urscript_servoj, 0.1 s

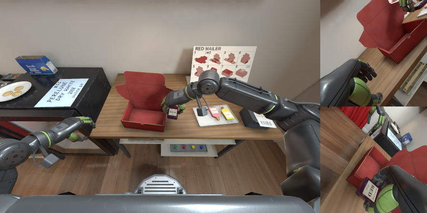R joints 72 44 -73 116 82 -63 -16, 420 -61 955, 15 -3 -99, 13 99 -1, 45, tips 16 15 124, 21 76 125, 4 76 125, -13 75 121, -27 72 109. L joints -34 39 41 141 68 -63 -12, 323 326 927, 27 -10 -96, -89 36 -28, 40, tips 14 -20 124, 21 -75 125, 4 -75 125, -13 -75 122, -28 -77 109. Torso joints 413. Base. Head 0 50. Camera 98 1 1378, 64 0 -77, 0 -100 0
servoj([1.2653, 0.7642, -1.2666, 2.0274, 1.4274, -1.0972, -0.2751]) # right
rq_move(135) # right
set_thumb([0.016, 0.015, 0.124]) # right
set_index([0.021, 0.076, 0.125]) # right
set_middle([0.004, 0.076, 0.125]) # right
set_ring([-0.013, 0.075, 0.121]) # right
set_little([-0.027, 0.072, 0.109]) # right
servoj([-0.6007, 0.6756, 0.7118, 2.4534, 1.1885, -1.1069, -0.2111]) # left
rq_move(148) # left
set_thumb([0.014, -0.020, 0.124]) # left
set_index([0.021, -0.075, 0.125]) # left
set_middle([0.004, -0.075, 0.125]) # left
set_ring([-0.013, -0.075, 0.122]) # left
set_little([-0.028, -0.077, 0.109]) # left
set_torso([0.413])
set_base([0.000, 0.000, 0.0000])
set_head([0.0011, 0.8734])

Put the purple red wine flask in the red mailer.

servoj([1.2812, 0.5906, -1.2936, 1.9375, 1.3425, -1.1110, -0.1788]) # right
rq_move(173) # right
set_thumb([0.016, 0.030, 0.122]) # right
set_index([0.021, 0.067, 0.124]) # right
set_middle([0.004, 0.071, 0.124]) # right
set_ring([-0.013, 0.073, 0.121]) # right
servoj([-0.6010, 0.6751, 0.7121, 2.4529, 1.1897, -1.1063, -0.2124]) # left
set_thumb([0.014, -0.020, 0.125]) # left
set_ring([-0.013, -0.075, 0.121]) # left
set_little([-0.027, -0.076, 0.109]) # left
